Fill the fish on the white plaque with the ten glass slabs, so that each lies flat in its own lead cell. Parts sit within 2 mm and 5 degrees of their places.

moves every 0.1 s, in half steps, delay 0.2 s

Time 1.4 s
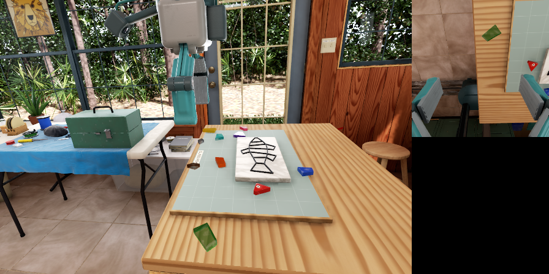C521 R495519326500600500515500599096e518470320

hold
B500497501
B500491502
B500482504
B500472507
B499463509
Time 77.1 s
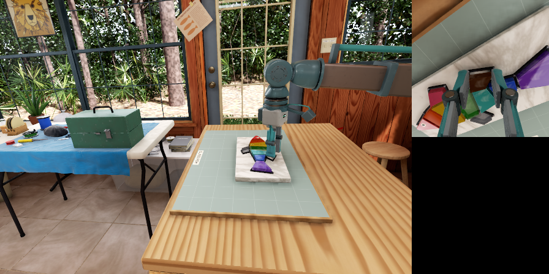C521 R547572405500600500438500421029e572517400

hold
R500502500
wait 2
R500500500500500500510
R500500500500500500506
hold
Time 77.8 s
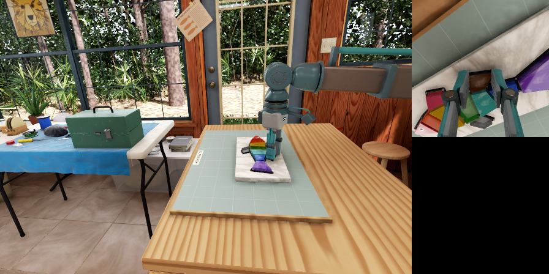C521 R547574405500600500438500421029e572519400

hold
R500496500
R500490500
R500472500
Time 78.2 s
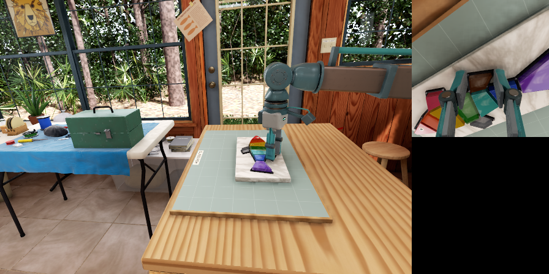C521 R547574405500600500438500421036e572519400

R500452500
R500428500500500500540
R500408500500500500540
R500400500500500500540
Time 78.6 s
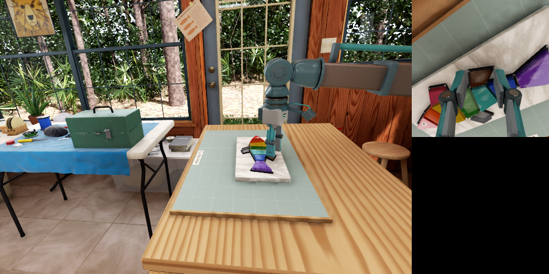C521 R547570405500600500438500421036e572516400

R500400500500500500540
R500412500500500500540
R500430500500500500536
R500454500
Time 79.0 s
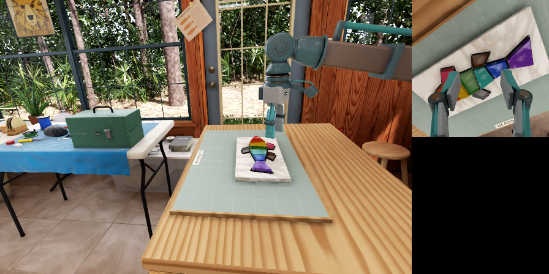C521 R547554405500600500438500421060e571502400

R500474500
R500488500
hold
hold
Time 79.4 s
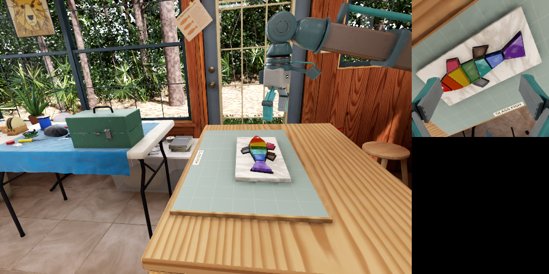C521 R547545405500600500438500421096e571494400

hold
hold
hold
hold
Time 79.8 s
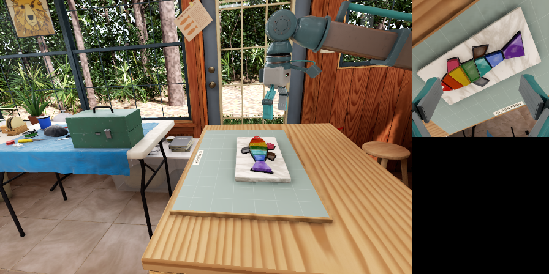C521 R547544405500600500438500421096e571493400

hold
hold
hold
hold
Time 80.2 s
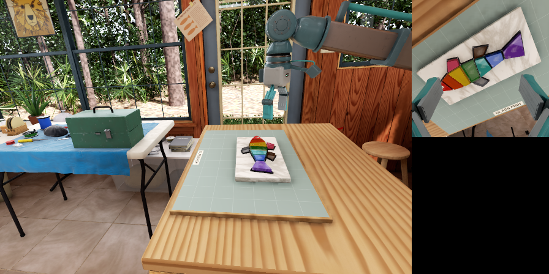C521 R547544405500600500438500421096e571493400

hold
hold
hold
hold
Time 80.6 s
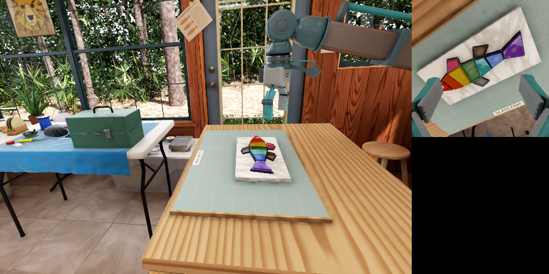C521 R547544405500600500438500421096e571493400

done
